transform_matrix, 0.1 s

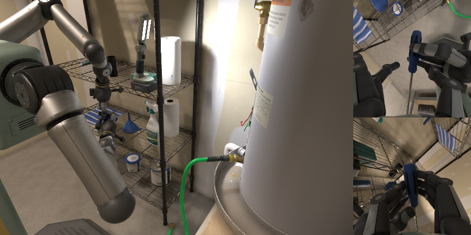R 440 9 819, 70 71 8, -42 50 -76, 18, tips 0 -19 144, 23 16 146, 0 17 146, -23 18 146. L 419 21 857, 5 29 -96, -53 -80 -27, 54, tips 0 37 145, 23 -102 130, 0 -35 146, -23 -102 130. Camera -194 -815 1355, 73 49 -48, 55 -83 0
right matrix: 0.575 -0.422 0.701 0.440 -0.498 0.500 0.709 0.009 -0.650 -0.756 0.077 0.819; gripper: 0.018; thumb: 0.000 -0.019 0.144; index: 0.023 0.016 0.146; middle: 0.000 0.017 0.146; ring: -0.023 0.018 0.146
left matrix: 0.845 -0.532 0.052 0.419 -0.522 -0.803 0.288 0.021 -0.112 -0.270 -0.956 0.857; gripper: 0.054; thumb: 0.000 0.037 0.145; index: 0.023 -0.102 0.130; middle: 0.000 -0.035 0.146; ring: -0.023 -0.102 0.130

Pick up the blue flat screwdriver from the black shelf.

right gripper: 0.003; thumb: 0.000 0.009 0.130; index: 0.023 0.001 0.140; middle: 0.000 0.001 0.140; ring: -0.023 0.003 0.140
left gripper: 0.055; index: 0.023 -0.103 0.128; ring: -0.023 -0.103 0.128
